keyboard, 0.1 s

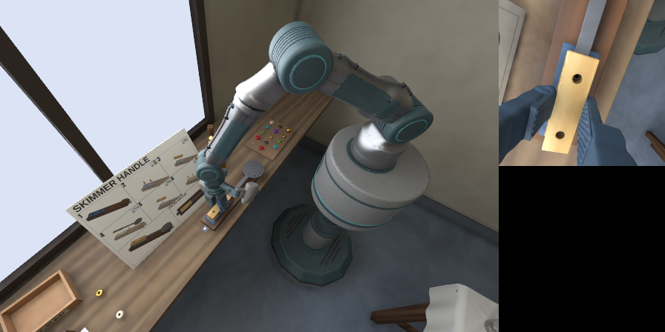R -62 803 388, 11 99 -7, 82 -13 -56, 29. Base. Camera 863, 4 81 59, 100 -5 0

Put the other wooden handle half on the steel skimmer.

> f3 x10
